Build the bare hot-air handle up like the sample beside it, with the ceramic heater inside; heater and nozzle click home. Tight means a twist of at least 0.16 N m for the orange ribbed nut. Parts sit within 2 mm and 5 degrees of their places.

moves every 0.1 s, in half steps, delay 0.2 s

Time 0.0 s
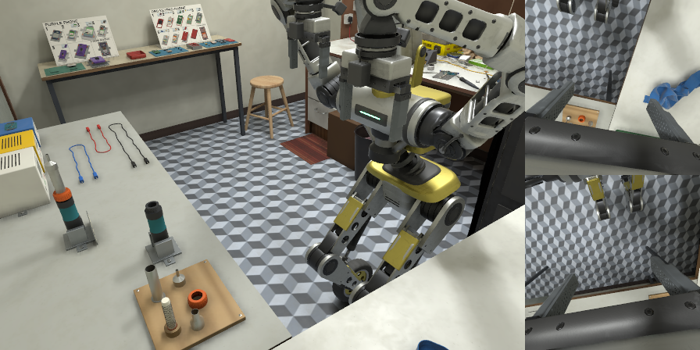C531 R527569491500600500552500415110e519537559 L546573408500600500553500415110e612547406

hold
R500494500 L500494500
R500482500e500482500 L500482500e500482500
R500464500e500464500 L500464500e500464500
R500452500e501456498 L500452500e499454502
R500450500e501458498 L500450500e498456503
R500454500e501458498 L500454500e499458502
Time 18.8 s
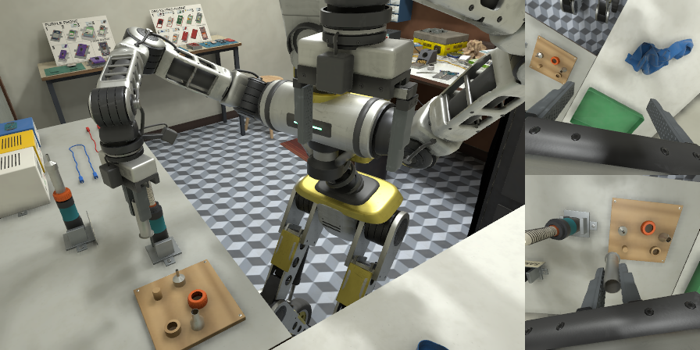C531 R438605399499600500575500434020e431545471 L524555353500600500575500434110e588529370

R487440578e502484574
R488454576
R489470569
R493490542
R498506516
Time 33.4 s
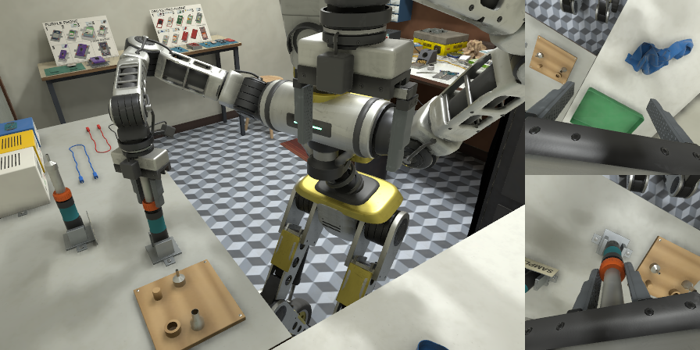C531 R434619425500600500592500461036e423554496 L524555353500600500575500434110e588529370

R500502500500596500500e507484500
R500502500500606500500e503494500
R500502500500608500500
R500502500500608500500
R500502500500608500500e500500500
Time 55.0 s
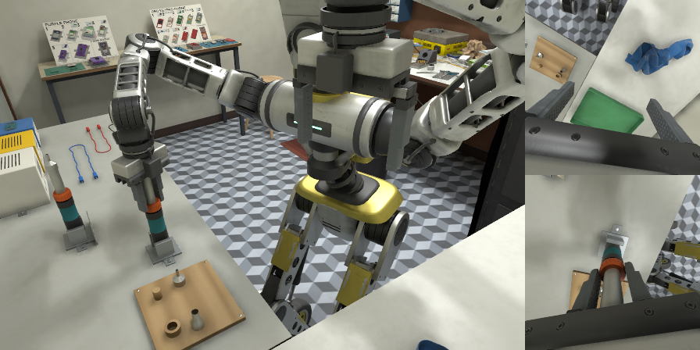C531 R434620425500600500555500584037e424553495 L524555353500600500575500434110e588529370

hold
hold
hold
hold
hold
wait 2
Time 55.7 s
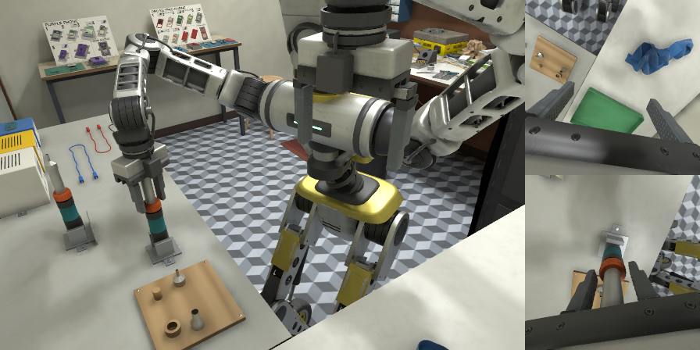C531 R434620425500600500556500583048e424553495 L524555353500600500575500434110e588529370

R500472500
R500442500
R501416498
R502404497500500500497
R512414481500498500500
R520440463500498500492
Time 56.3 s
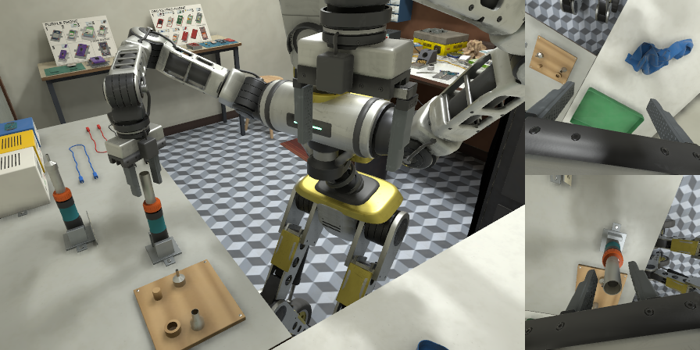C531 R434606425500600500556500583046e425550496 L524555353500600500575500434110e588529370

R530492443500496500500e516476442
R537542430500496500494
R537570430500496500500
R535578436500496500493
R532584444500496500500
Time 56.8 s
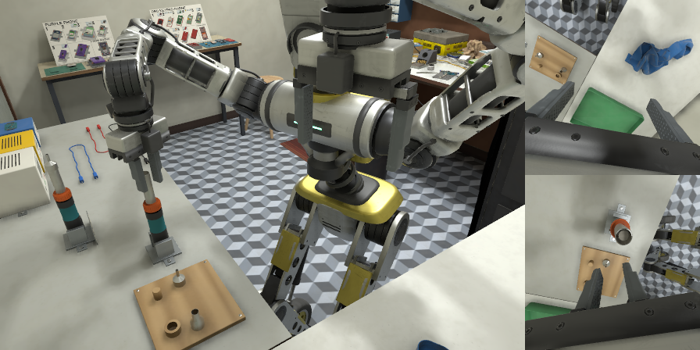C531 R442604410500600500553500585031e429544480 L524555353500600500575500434110e588529370

R527588450
R523594460498498499500
R517596470
R509586482497498500500
R503568492
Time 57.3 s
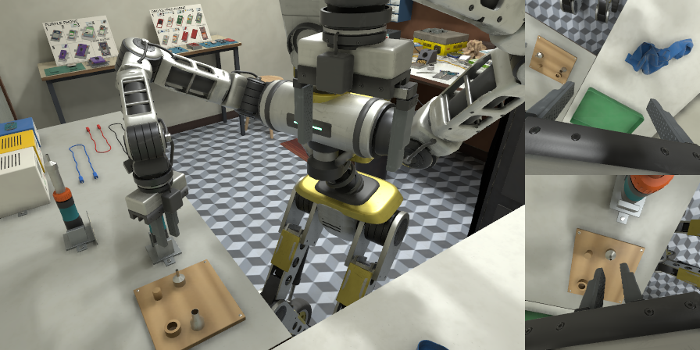C531 R449626398500600501551499586024e430551466 L524555353500600500575500434110e588529370

R501538498
R500514500500500500500
R500502500
hold
hold
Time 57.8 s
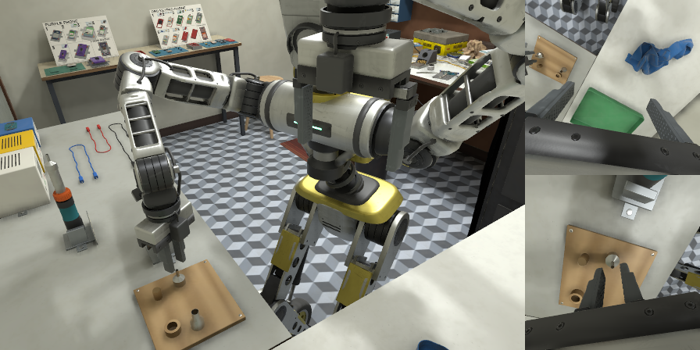C531 R449639396500600500550500587024e429557460 L524555353500600500575500434110e588529370

R500510500
R500522500
R500528500e503506490
R500528500
R500522500
R500514500
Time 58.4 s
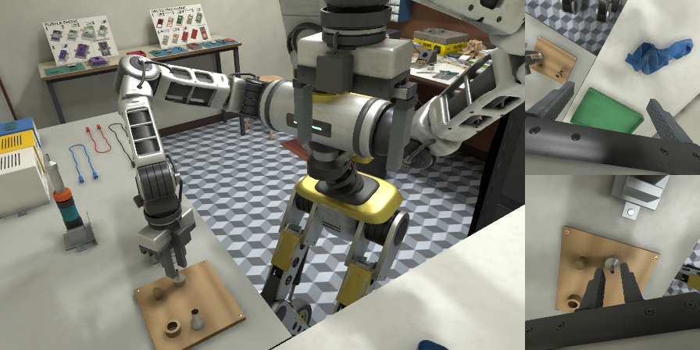C531 R450644396500600500550500587024e429559458 L524555353500600500575500434110e588529370

hold
hold
hold
R500500500500500500476
hold
hold
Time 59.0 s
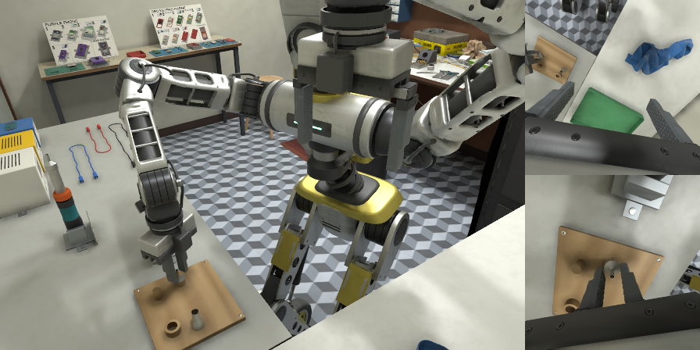C531 R450646396500600500550500587024e429560458 L524555353500600500575500434110e588529370

hold
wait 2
R500474500
R500444500
R498418503
R497404508
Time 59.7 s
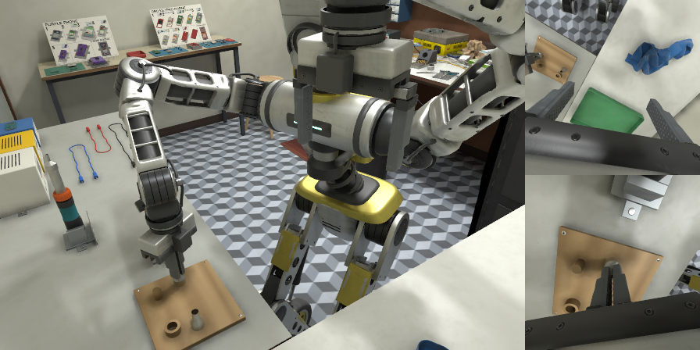C531 R450642396500600500550500587004e430557460 L524555353500600500575500434110e588529370

R494398511
R491398516
R486400525
R483404532
R476412542
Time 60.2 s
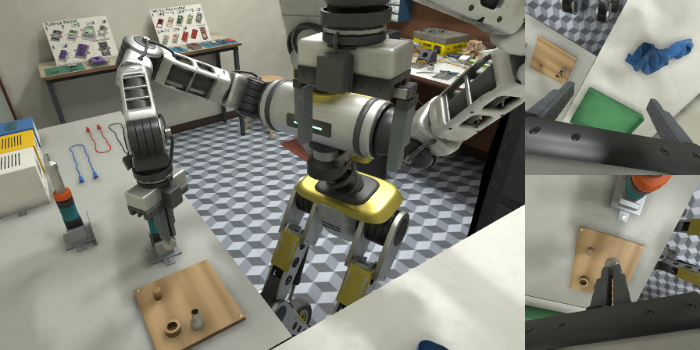C531 R448618398500600500550500587004e431548467 L524555353500600500575500434110e588529370

R471418553
R465430564
R460442570e496490572
R460454570
R464468565
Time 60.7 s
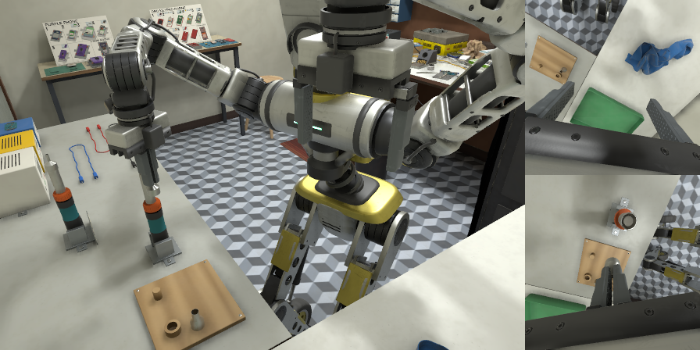C531 R440593413500600499550501586004e430542487 L524555353500600500575500434110e588529370

R476488542
R490504517
hold
hold
hold
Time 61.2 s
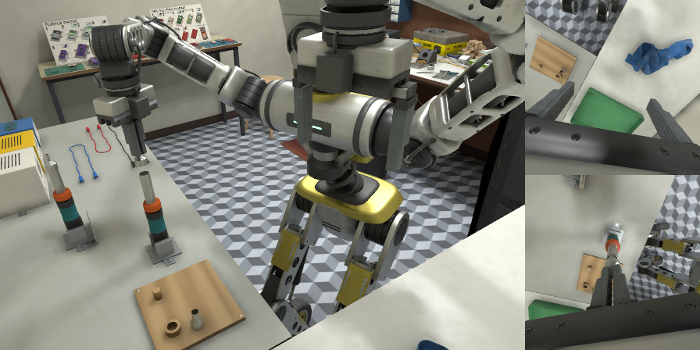C531 R434588425500600500550500587004e429543496 L524555353500600500575500434110e588529370

R500508500
R500516500
R500520500
R500520500
R500516500
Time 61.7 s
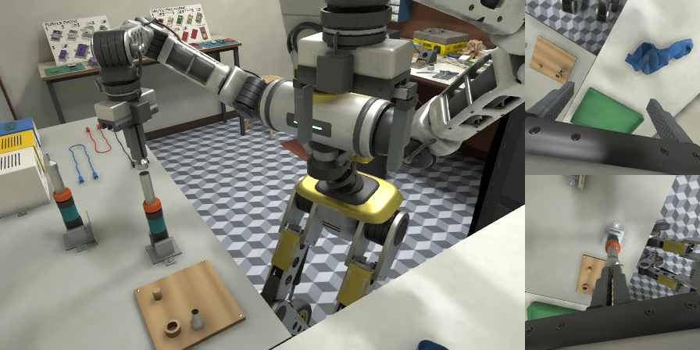C531 R434591425500600500550500586004e428544496 L524555353500600500575500434110e588529370

R500508500
R500504500
R500504500
R500506500
R500506500
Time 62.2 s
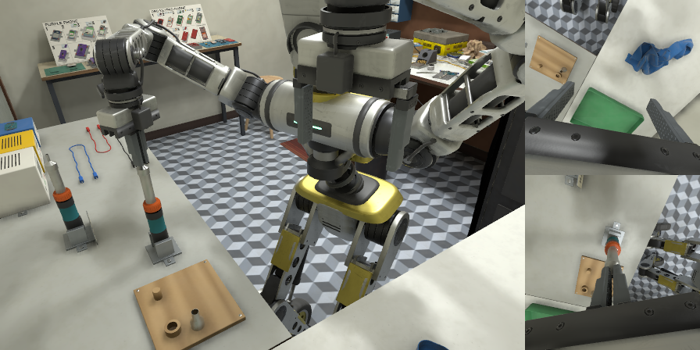C531 R434594425500600500550500586004e428545497 L524555353500600500575500434110e588529370

hold
hold
R500508500
R500516500
R500520500
R500522500
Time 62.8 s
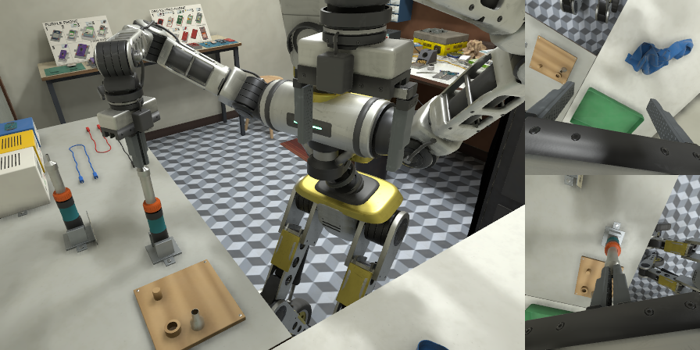C531 R434595425500600500550500586004e427546497 L524555353500600500575500434110e588529370

R500528500
R500530500
R500526500
hold
hold
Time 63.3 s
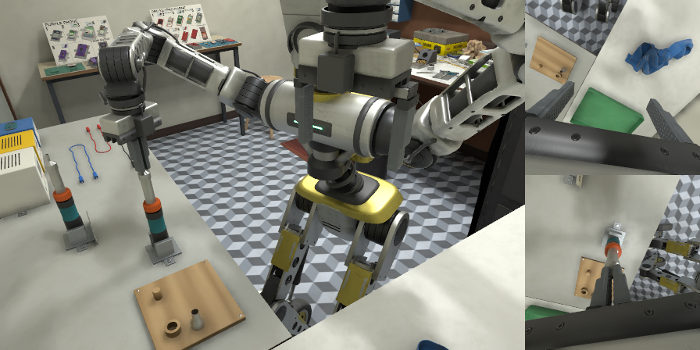C531 R434597425499600499550501586005e427547497 L524555353500600500575500434110e588529370

R500512500
R500504500
R500498500
R500496500
hold
hold
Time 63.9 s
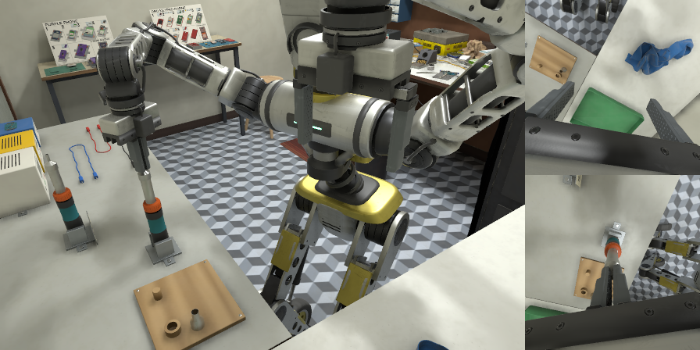C531 R434597425500600500550500586004e427547497 L524555353500600500575500434110e588529370

R500498500500500500517
R500500500
hold
hold
hold
hold
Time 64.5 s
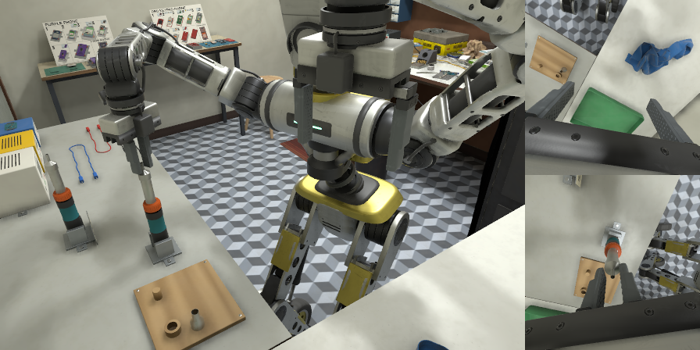C531 R434597425500600500550500586021e427547497 L524555353500600500575500434110e588529370

R500476500500500500536
R504450505500500500540
R520440523500500500540e517476518
R541446546500498500540
R555460563500500500531
R559476569500500500509
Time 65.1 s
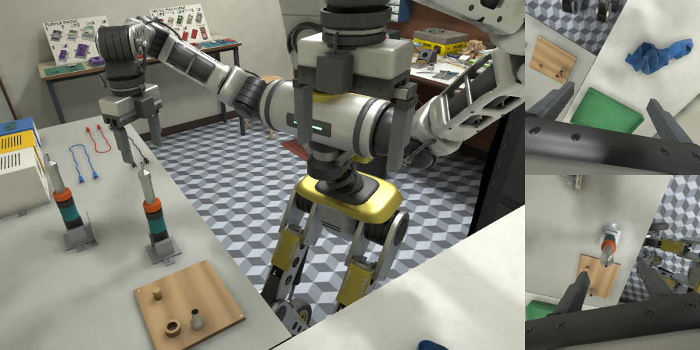C531 R437587428500600500550500587086e429544498 L524555353500600500575500434110e588529370

R548486556
R534492541
R519498522
hold
hold
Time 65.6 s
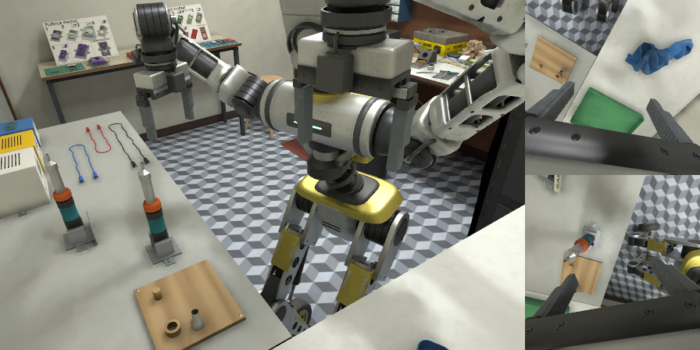C531 R449582442499600499550501587110e431544510 L524555353500600500575500434110e588529370

hold
hold
hold
hold
hold
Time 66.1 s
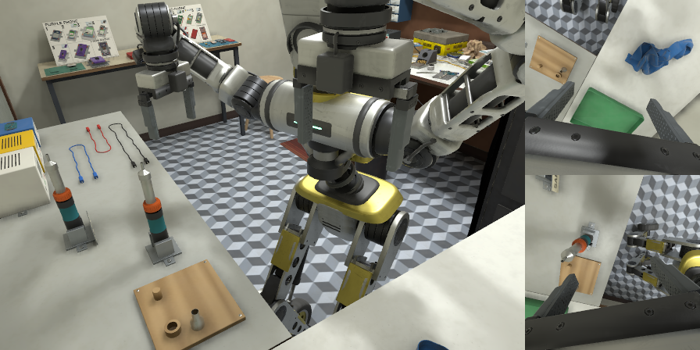C531 R449582443500600500550500587110e431544511 L524555353500600500575500434110e588529370

hold
hold
hold
hold
hold
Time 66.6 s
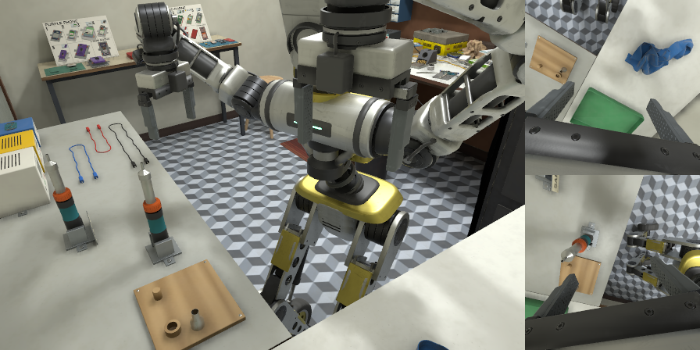C531 R449582443500600500550500587110e431544511 L524555353500600500575500434110e588529370

done
